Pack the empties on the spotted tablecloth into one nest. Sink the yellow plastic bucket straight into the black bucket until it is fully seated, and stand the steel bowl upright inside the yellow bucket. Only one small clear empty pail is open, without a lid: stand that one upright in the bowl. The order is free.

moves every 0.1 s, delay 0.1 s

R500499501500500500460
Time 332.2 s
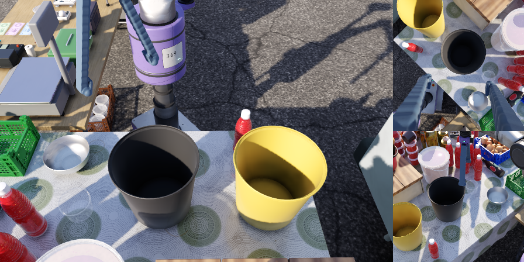C548 R447640431500600500422500437190e452520538

R506501499500502499460
R515505497500505499460
R527510493500509498460
R538515490500513497460
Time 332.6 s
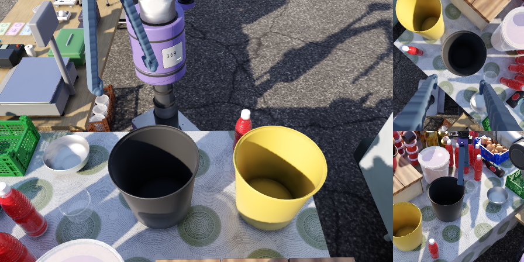C548 R452642430501600500419501442144e453521537

R544518489501515497500
R546519489501516496500
R547519488500516495500
R546519488499515495500
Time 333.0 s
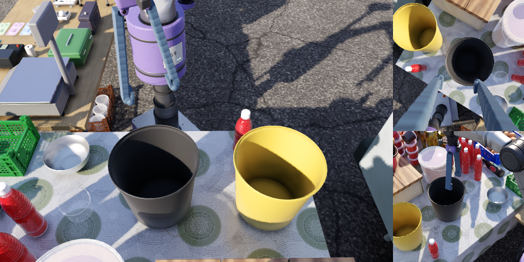C548 R471651425505600501408505462110e459525530

R546519489500515495500
R547519488500516495500
R547519487500516495500
R547518489499516495500
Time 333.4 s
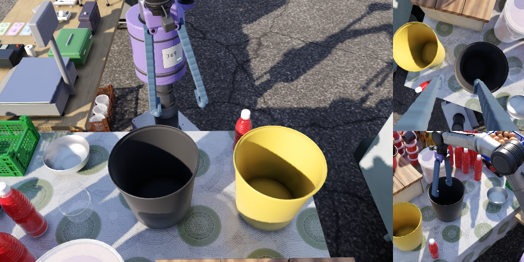C548 R492660419510599500402510485110e466530524

R546518489499516495500
R545519489500516495500
R545521488500516495500
R545523489500515495500
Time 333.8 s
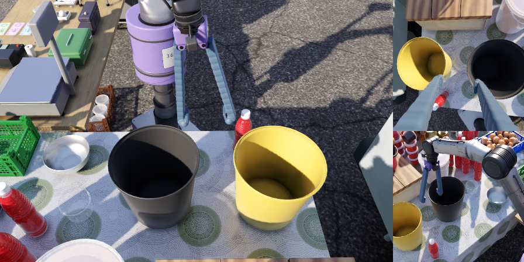C548 R512669414515599498402515509110e473535519

R543524489499513496500
R539526490499510496500
R530525493499506497500
R518520496
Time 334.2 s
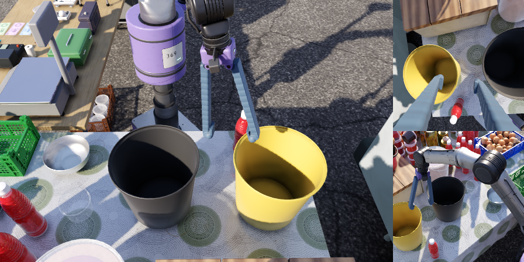C548 R531681409518598496405519527110e482542513

R507512499
R502504500
hold
R499497501
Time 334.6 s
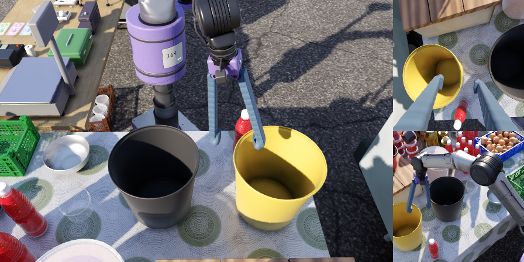C548 R534686408519598495406520527110e485545511

hold
hold
hold
R499497501
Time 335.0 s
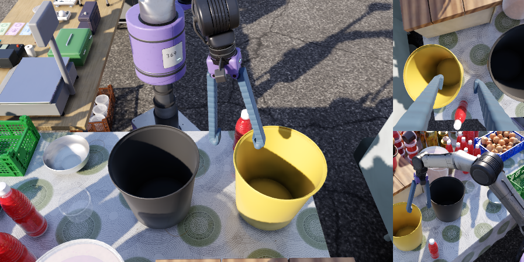C548 R534686408519598494406520527110e484544511

R498496502
hold
R499498501
hold
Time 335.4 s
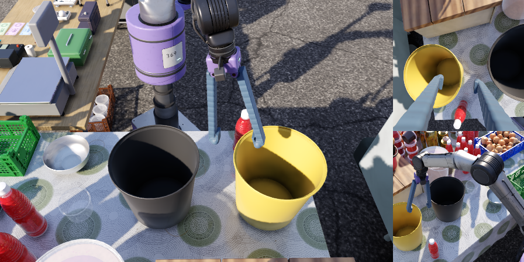C548 R534685408519598494406520527110e484544511

hold
R500505501
R502514501
R504526500
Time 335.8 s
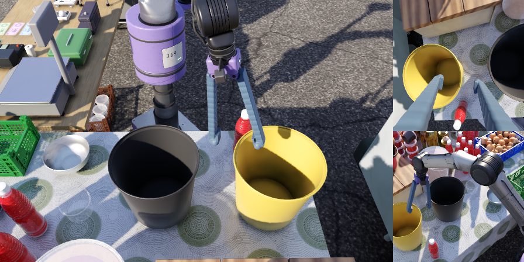C548 R534687408519598494406520527110e484544511

R506534499
R506533499
R505525499
R503518500
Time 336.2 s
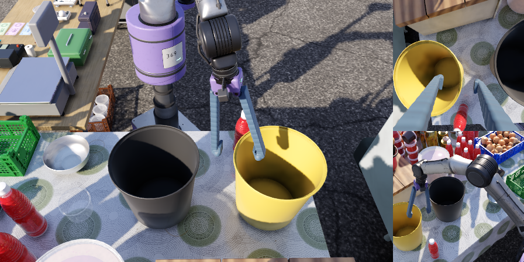C548 R537701408519598495406520527110e487550507

R502513500
R501507500
R501502501
hold
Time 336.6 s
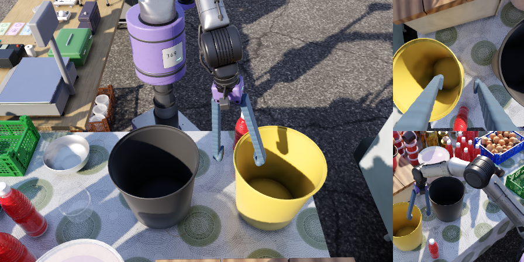C548 R538707407519598495406520527110e488553504

R499498501
R499498501500501500460
R499498501500500500460
R499498501500500500460
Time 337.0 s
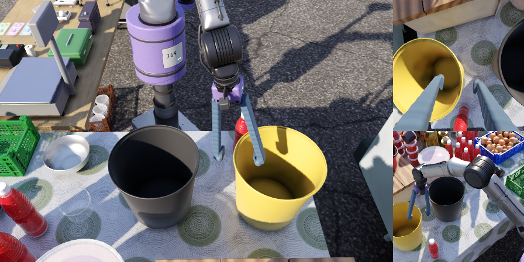C548 R538707407519598494406520528096e488553504

R499498500500500500460
R500498501500500500460
R500498501500500500460
R499498501500500500474
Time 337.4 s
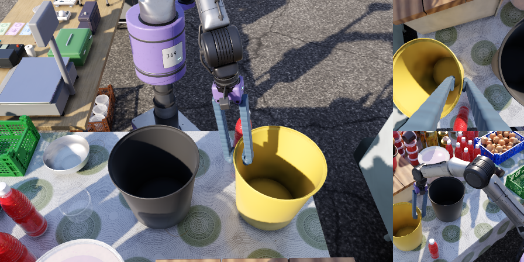C548 R538707407519598495406520527020e488553504

hold
hold
hold
hold
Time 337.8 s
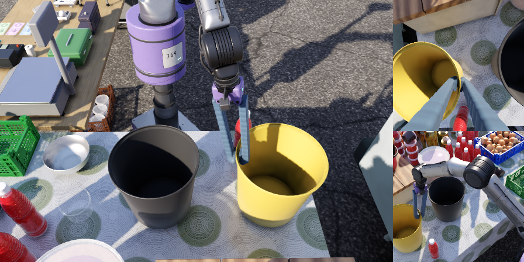C548 R538707407519598495406519527004e488553504

R500489501499500499500
R500478501
R500462502499501499500
R500449503499503498500
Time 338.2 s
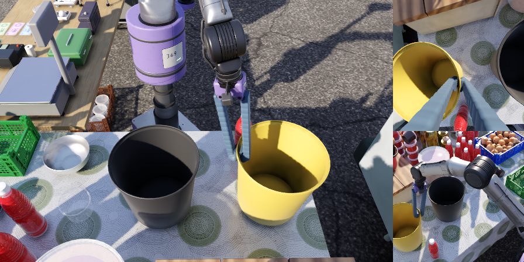C548 R538701408517598495406518528004e489552505

R501442504499504497500
R501441506499504498500
R501443506500505498500
R502443506500505498500
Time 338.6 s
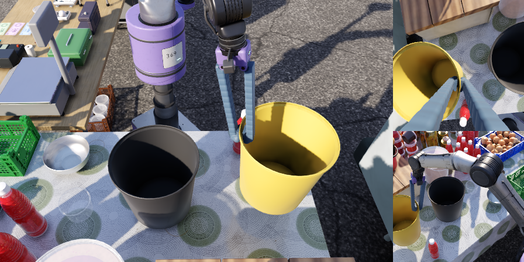C548 R538678409517598493407518533004e487543513

R502442505499505498500
R501442506499505498500
R498442506499505497500
R493444505499505497500
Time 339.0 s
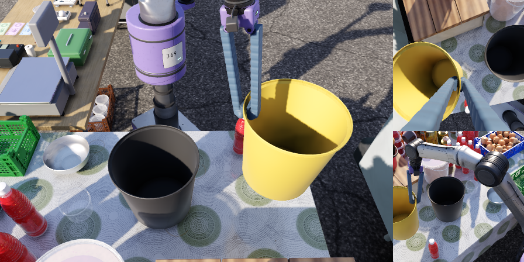C548 R539654412516598493410518540004e486537520

R484446506499505498500
R477449507499505498500
R467456506499505498500
R457464506499506498500
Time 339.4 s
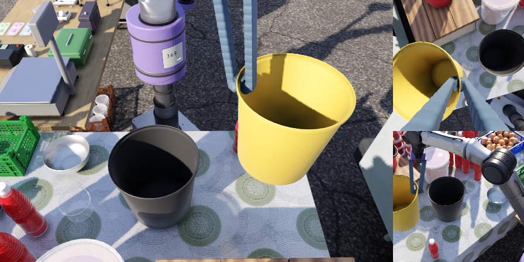C548 R532632414517598491414519547004e482531526

R450474506499506499500
R447483507499506500500
R445491507500505500500
R445495506500505500500
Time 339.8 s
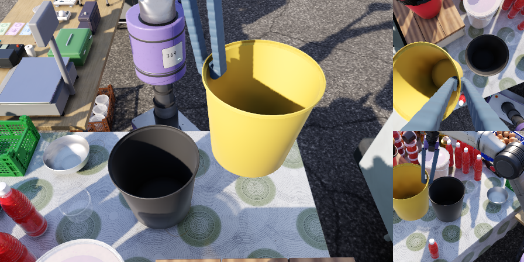C548 R510623416517598489418520554004e471524533

R444497505500505500500
R444497506499506500500
R445497507499506500500
R445497507499506500500
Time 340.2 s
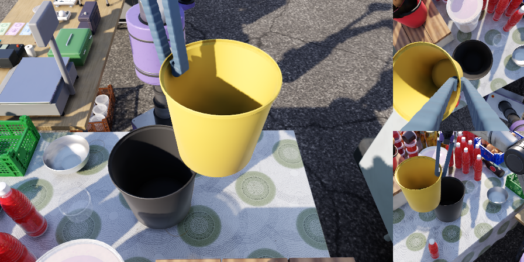C548 R485623419516598488423520561004e461520538

R445497506500505500500
R444498506500505500500
R446498505499506500500
R448498506499506500500
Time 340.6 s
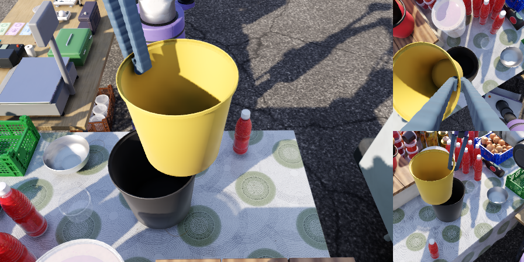C548 R461623421515598487428520567004e452518542

R460502506499504501500
R475509503499503501500
R490508502
R498501501
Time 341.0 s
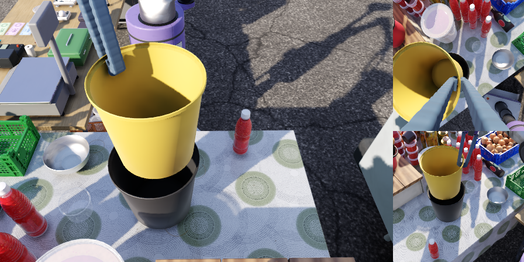C548 R447626423513598486432519571004e446517545

hold
R500497500499500497500
hold
R499497501498500498500
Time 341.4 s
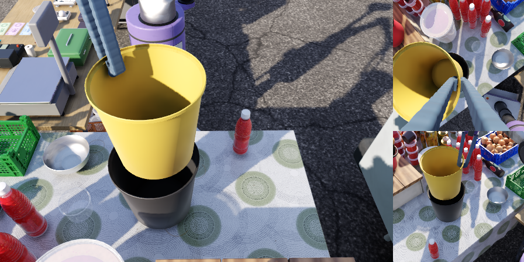C548 R447626422514598486432519571004e446517544

hold
hold
hold
hold
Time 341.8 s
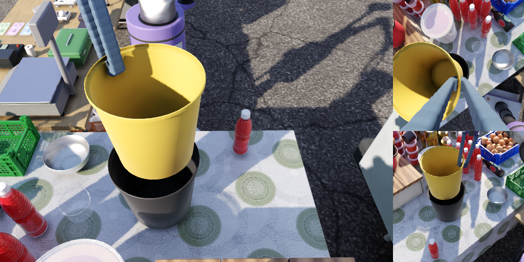C548 R446626423514598486432520571004e446517545

R500498501
R500498500
hold
hold
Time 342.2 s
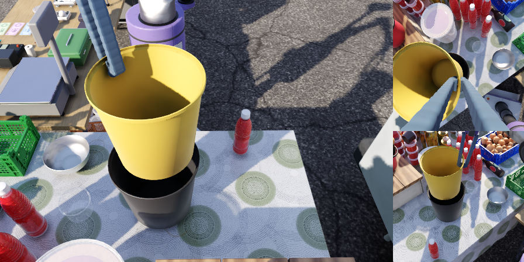C548 R447627422514598486432520571004e446517545

hold
hold
R494505499
R488514497
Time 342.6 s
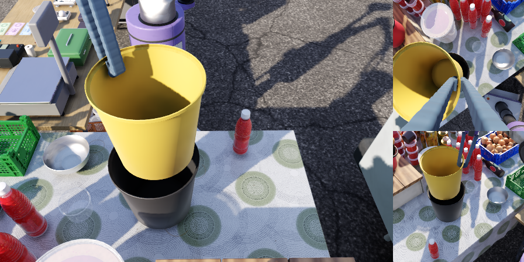C548 R447627422514598486432520571004e446517544

R489528497
R493539498
R497545500
R499546501
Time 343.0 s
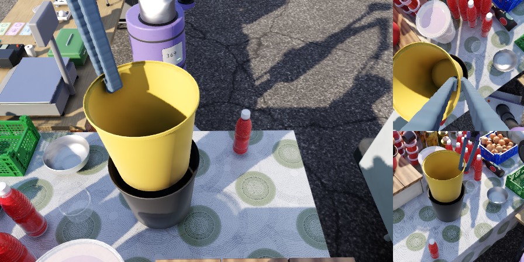C548 R443642421514598485432521571004e444519542

R500548501
R500547501
R499545501
R499542501
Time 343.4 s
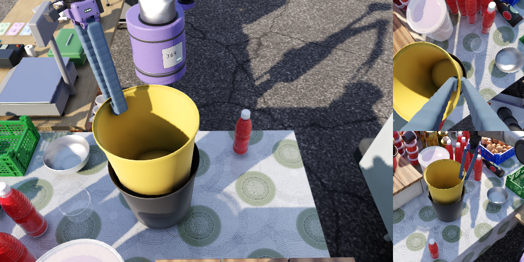C548 R443664421514598485432520571004e444521537

R500535502
R500529502
R500525501
R499522501
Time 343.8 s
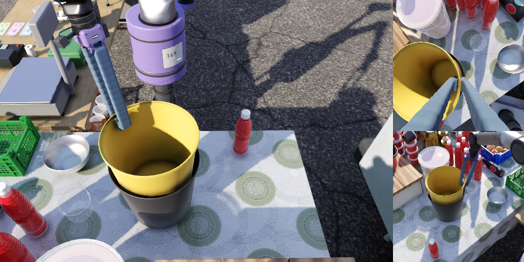C548 R443680421514598485432520571004e443525531

R499516501
R499512501
R500509501
R500508501
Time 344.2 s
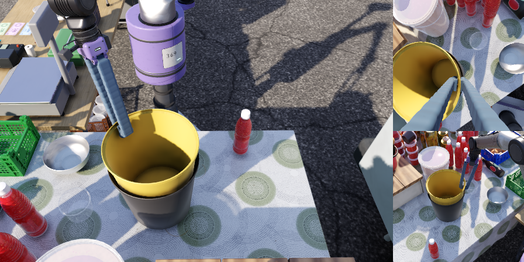C548 R443688421514598486432520571004e442528527

hold
R500503501
hold
hold
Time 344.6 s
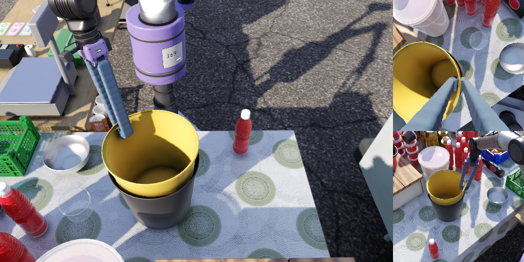C548 R443689421514598485432520571004e442528527

hold
R500500500500500500540
R500498500500500500540
R500498500500500500540
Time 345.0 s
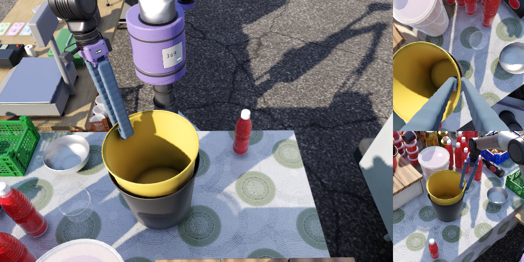C548 R443690421514598486432520571016e442528526

R499495501499500500540
R498487502499500500540
R497475504500500500528
R495460505
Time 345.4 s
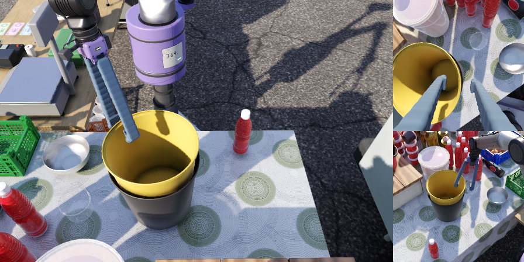C548 R442686421514598485432520571090e442527528

R490452506501499501500
R474463509502498501500
R456481510502498502500
R445494510502498502500
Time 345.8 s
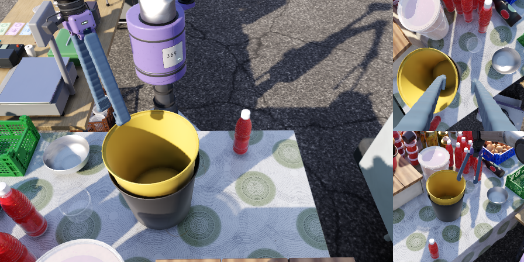C548 R434670424513598487431519570090e441523535

R445498511502497502500
R445500512503497503500
R444505511503498503500
R448512510502498504500
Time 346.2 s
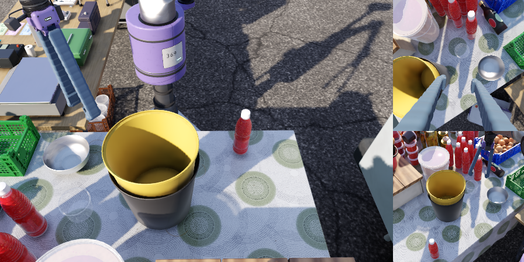C548 R410670429511599490428515567090e431524535

R451520510502497504500
R460532508502497504500
R468543506502498504500
R481549505502498504500
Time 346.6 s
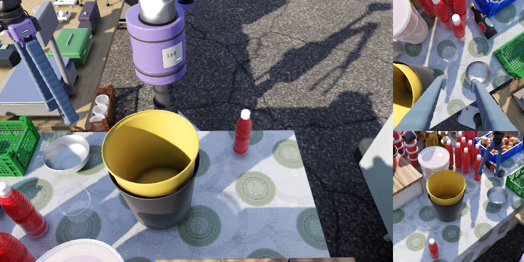C548 R390681432509599493424511565090e421530530

R490552503502497504500
R496554501502497504500
R500554500502498504500
R500554501501498503500
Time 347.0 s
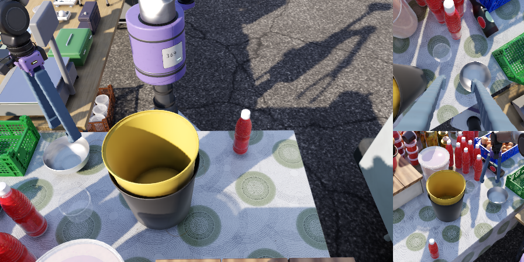C548 R386705433505600497422505562090e417538521

R500554501501498503500
R499553501501498503500
R501550500500498502500
R500539500
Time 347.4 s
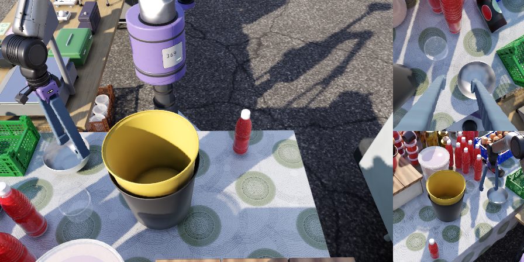C548 R386729433501600500419501559090e415550509

R499525501499499501500
R499512501
hold
hold
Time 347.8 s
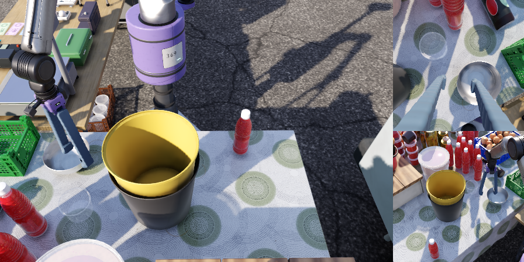C548 R386739433500600500419500558090e414556504

hold
R500508500
R500518499
R500524499
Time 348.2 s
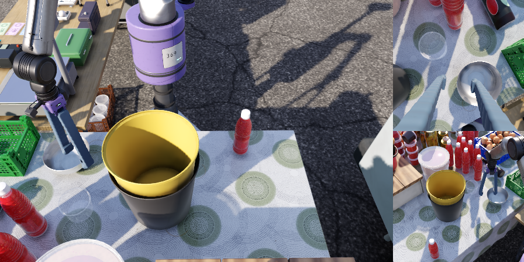C548 R386742433500600500419500558090e413557504

R500523499
R500519500
R500515501
R500507501
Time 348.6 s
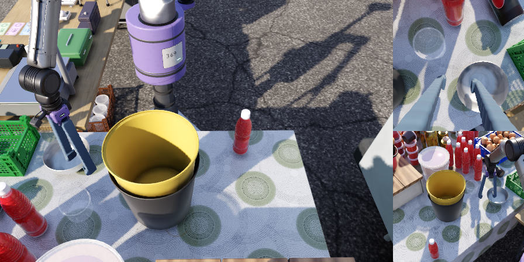C548 R386751433500600500419500558090e412563499

hold
hold
R500499501
R500499501500500500460
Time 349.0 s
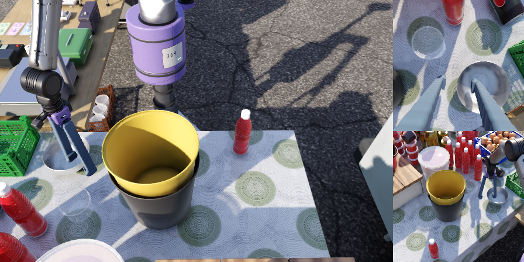C548 R386753433500600500419500558090e412565498

R500499501500500500460
R500499500500500500460
R500499500500500500460
R500499500500500500460
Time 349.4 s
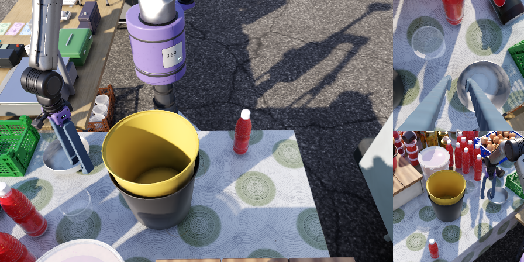C548 R387753433500600500419500558044e412565498

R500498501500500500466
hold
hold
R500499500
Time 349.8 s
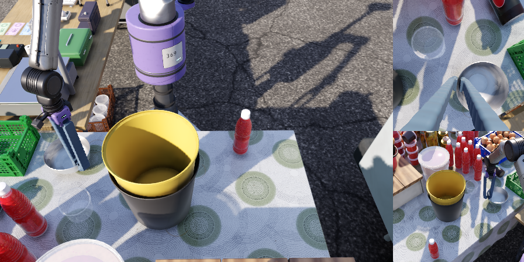C548 R386752433499600500419499558004e412564498

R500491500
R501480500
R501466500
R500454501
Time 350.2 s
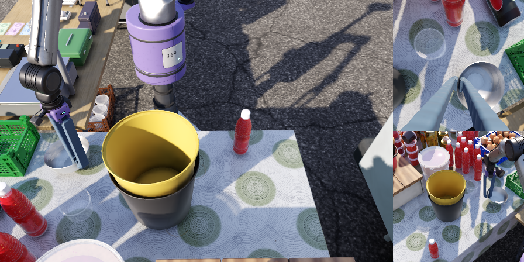C548 R387747433499600500419499558003e413562500

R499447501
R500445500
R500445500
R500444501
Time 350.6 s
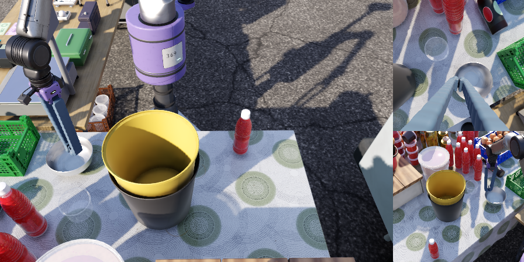C548 R387724433500600499419500558000e416549509

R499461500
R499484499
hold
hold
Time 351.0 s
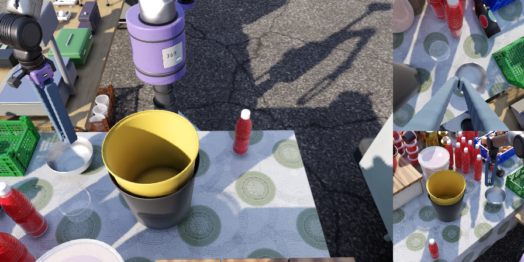C548 R386711433500600499419500558000e418542515

hold
R501508500500500500540
R503518500500500500540
R506530499500500500540
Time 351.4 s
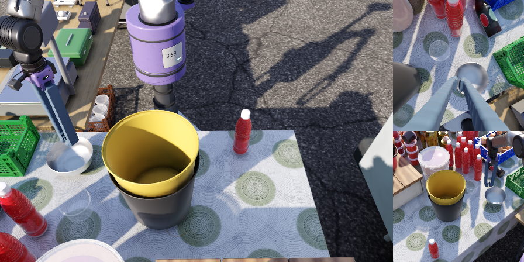C548 R387714433500600500419500558015e418543514

R507538499500500500540
R507542499500500500540
R506540499499500500530
R504531500
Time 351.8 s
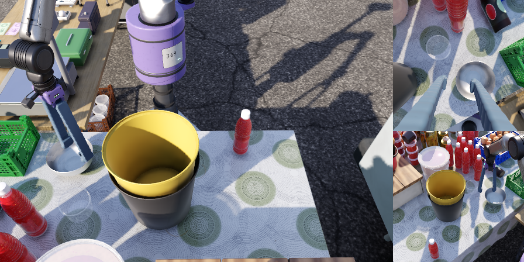C548 R390731432500600501419500558089e417551507

R502520500
R501509500
hold
hold
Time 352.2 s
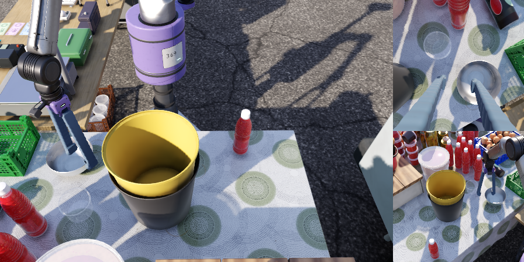C548 R391739432500600500419500558090e416556503

hold
R499508499
R498518498
R498524499
